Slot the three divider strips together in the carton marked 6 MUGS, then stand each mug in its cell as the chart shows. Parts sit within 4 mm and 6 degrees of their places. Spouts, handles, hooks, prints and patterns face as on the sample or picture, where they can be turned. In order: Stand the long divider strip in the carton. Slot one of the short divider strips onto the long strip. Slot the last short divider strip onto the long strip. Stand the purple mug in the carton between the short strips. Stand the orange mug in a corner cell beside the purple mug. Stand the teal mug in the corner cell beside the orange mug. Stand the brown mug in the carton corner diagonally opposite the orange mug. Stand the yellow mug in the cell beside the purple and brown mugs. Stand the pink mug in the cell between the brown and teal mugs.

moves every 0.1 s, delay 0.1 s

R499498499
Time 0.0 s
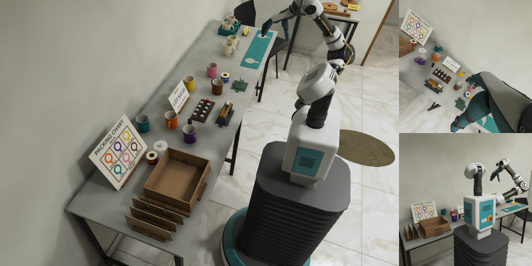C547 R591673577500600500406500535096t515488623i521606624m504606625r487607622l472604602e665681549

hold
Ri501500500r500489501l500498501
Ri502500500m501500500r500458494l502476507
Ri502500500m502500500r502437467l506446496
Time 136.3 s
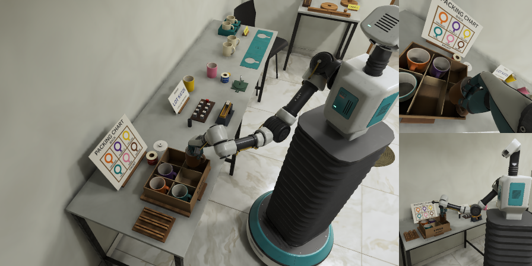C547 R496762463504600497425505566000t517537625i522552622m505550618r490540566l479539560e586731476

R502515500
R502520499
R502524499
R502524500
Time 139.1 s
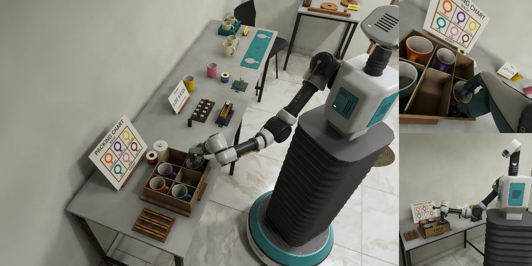C547 R496773463504600497423505564017t516530625i524562624m506562624r490540566l479539560e588733478

R502486537500474500500m501502501
R502494540500472501500m500501501
R503498540500471501500
R503498539500471500500
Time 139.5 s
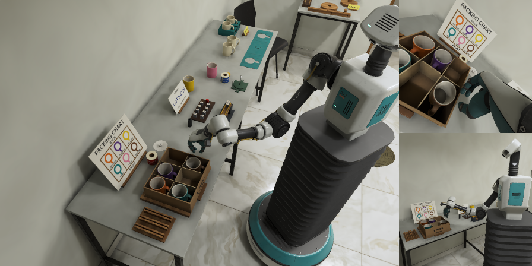C547 R497768479505600499405505531019t516530624i523563625m506564625r490540566l479539560e591741493

R502498539500471500500
R502499540500471500500
R503499540500471501500
R503498540500471501500
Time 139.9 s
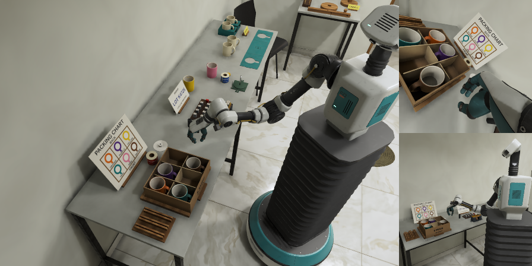C547 R497768496505600501401505489019t516530624i523563625m506564625r490540566l479539560e592744519

R503498539499471500500
R503498539499471499500
R503498540499471500500
R502498540499471500500
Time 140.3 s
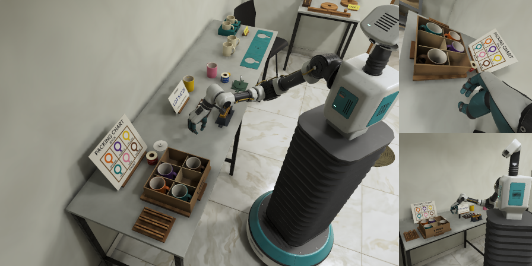C547 R498768513503600503414505449019t516530624i523563625m506564625r490540566l479539560e592733549

R502498540499472500500
R502499539499472500500
R502499536499474500500
R501498531499477500500
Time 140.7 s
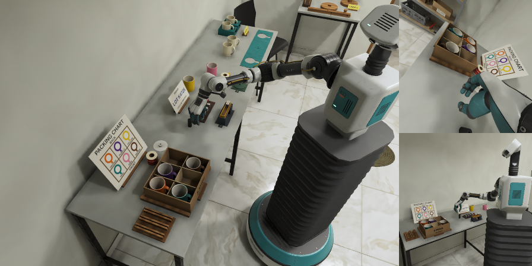C547 R499769530502600503442504419019t516530624i523563625m506564625r490540566l479539560e589717566

R502498522500483500500
R502498513500489500500
R502498506500494500500
hold
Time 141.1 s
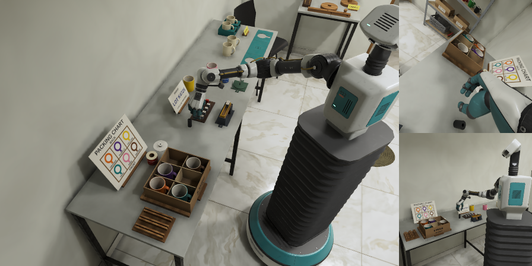C547 R499768539501600503461503408019t516530624i523563625m506564625r490540566l479539560e585712567

hold
R501498499
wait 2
B499498501
B497495501
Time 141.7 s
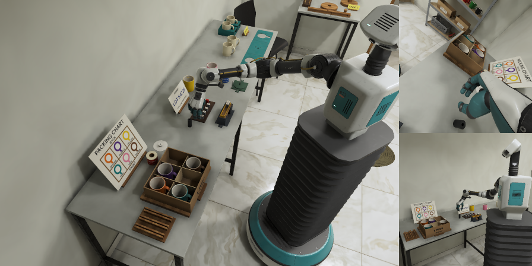C547 R499768539501600503462503408019t516530624i523563625m506564625r490540566l479539560e585712566

B495492501
B494490502
B492487503
B491485503
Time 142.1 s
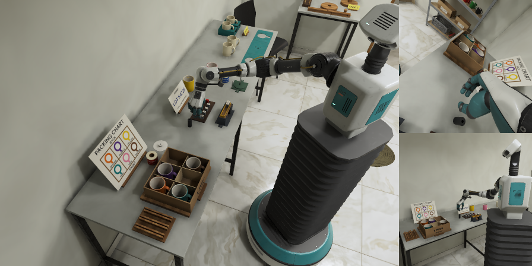C547 R499768542501600503462503407019t516530624i523563625m506564625r490540566l479539560e584712569

B489483504
B488481504
B487479505
B486476505
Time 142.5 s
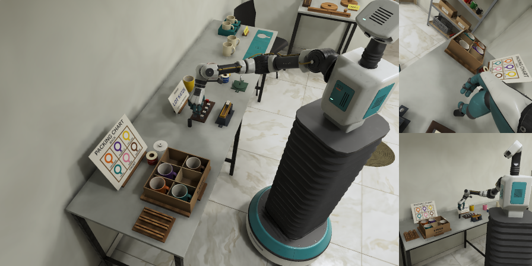C547 R499768549501600503463503407019t516530624i523563625m506564625r490540566l479539560e584712577

B484474505
B483473506
B482471506
B482470506
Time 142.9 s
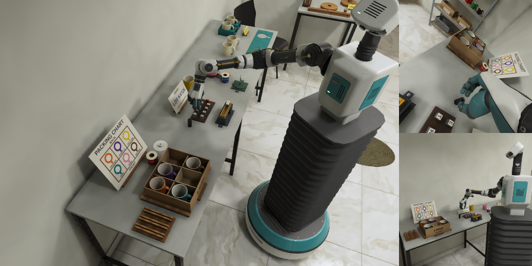C547 R498768559501600503465503406019t516530624i523563625m506564625r490540566l479539560e583712589

B481468507
B480467508
B479466507
B478465507
